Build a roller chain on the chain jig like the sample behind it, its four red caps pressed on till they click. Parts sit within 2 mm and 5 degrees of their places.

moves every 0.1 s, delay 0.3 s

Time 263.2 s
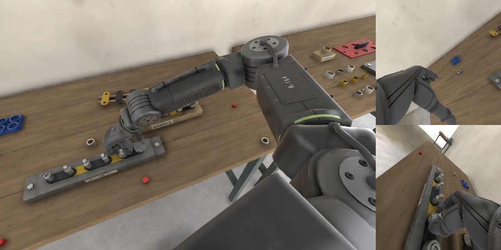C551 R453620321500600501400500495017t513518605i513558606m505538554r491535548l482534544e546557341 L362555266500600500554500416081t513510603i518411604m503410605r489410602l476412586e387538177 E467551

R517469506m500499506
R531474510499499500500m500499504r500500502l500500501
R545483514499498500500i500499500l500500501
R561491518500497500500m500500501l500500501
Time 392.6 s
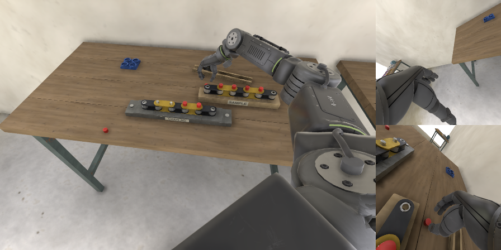C551 R524620410500600500411500545027t512519605i519559605m506559605r492534556l482533550e573568334 L362554266500600500554500416081t513510603i518411604m503410605r489410602l476412586e387537177 E467551

hold
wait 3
R501507499
R501514498
R501518498
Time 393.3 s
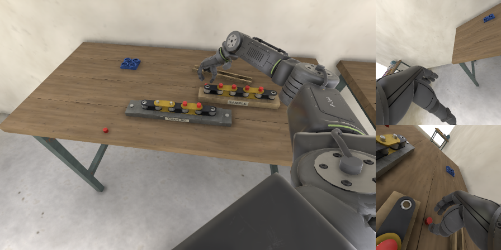C551 R524620410500600500411500545027t512519605i519559605m506559605r492534556l482533550e573568334 L362554266500600500554500416081t513510603i518411604m503410605r489410602l476412586e387537177 E467551

R501515498
R501509499
hold
hold
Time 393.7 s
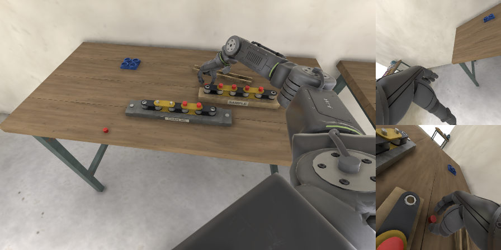C551 R524626410500600500411500545027t512519605i519559605m506559605r492534556l482533550e572570333 L362554266500600500554500416081t513510603i518411604m503410605r489410602l476412586e387537177 E467551

R500499499
hold
Rt500503500i500498500m500497500
Rt500505500i500496500m500495500
Rt500505500
Rt500505500i500496500m500495500
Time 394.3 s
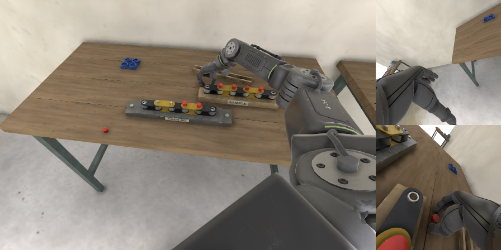C551 R524627410500600500411500545026t512520605i519559605m506558605r492534556l482533550e572571333 L362554266500600500554500416081t513510603i518411604m503410605r489410602l476412586e387537177 E467551

Rt500504500i500496500m500495500
Rt500504500i500496500m500495500
Rt500505500i500496500m500495500
Rt500499500i500496500m499500500
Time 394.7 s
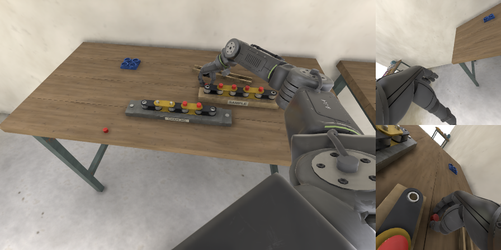C551 R524627410500600500411500545014t512526605i519554605m506552605r492534556l482533550e572571333 L362554266500600500554500416081t513510603i518411604m503410605r489410602l476412586e387537177 E467551

Rt500499499i500496500
Rt500506498i500499499m500497498
Rt501511497i500499499m500495498r500500498l500500498
Rt501508498i500500499m500496499
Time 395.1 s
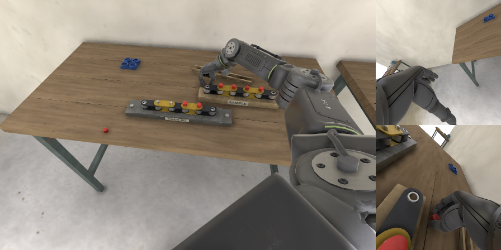C551 R524627410500600500411500545012t512525605i520550605m505550606r492534556l482533550e572571333 L362554266500600500554500416081t513510603i518411604m503410605r489410602l476412586e387537177 E467551

R500498499t501506499r500500497l500500498
R500490498i499497499l500500498
R499480497r500500498
R497466494m500496498r500501498l500501498
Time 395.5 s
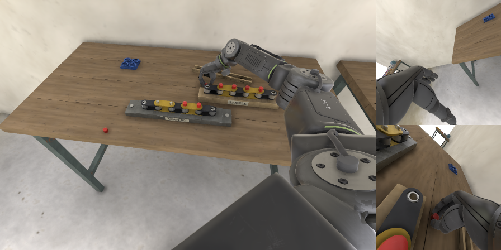C551 R524627410500600500411500545010t513528604i520551605m505550606r492534553l482533548e572571333 L362554266500600500554500416081t513510603i518411604m503410605r489410602l476412586e387537177 E467551

R494457492t500507498e511480501
R492456489
R489461486499500500500t500508498r500501499
R486469482m500495499r500501498l500500499
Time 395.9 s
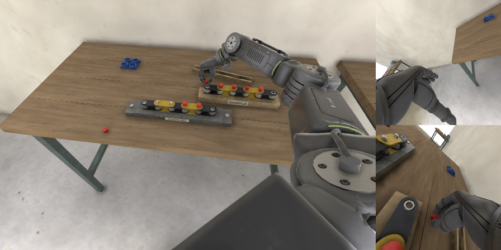C551 R523619409500600500411500545010t513528605i520551605m505549605r492534551l482534546e574569333 L362554266500600500554500416081t513510603i518411604m503410605r489410602l476412586e387537177 E467551

R482475478m500495498
R477481472t500508498i500497499
R472485466
R466490460
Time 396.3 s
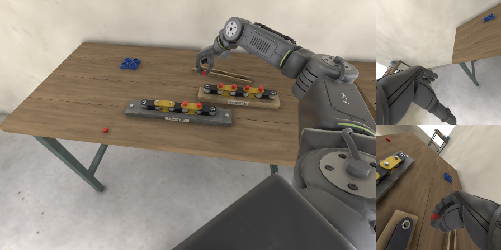C551 R518605403500600500411500545010t513528605i520551605m505549606r492535549l482534545e579562332 L362554266500600500554500416081t513510603i518411604m503410605r489410602l476412586e387537177 E467551

R461494455
R457499450
R454502447
R458506451
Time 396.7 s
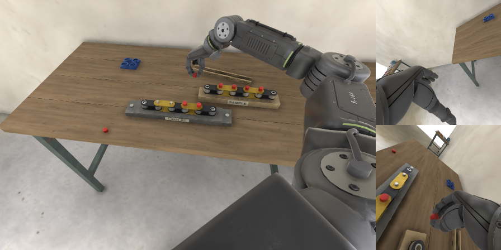C551 R507601391500600500411500546010t513528605i520551605m506549605r492535549l482534544e582561331 L362554266500600500554500416081t513510603i518411604m503410605r489410602l476412586e387537177 E467551

R465509459e492502504
R476514470e493504503
R484517480
R492515489
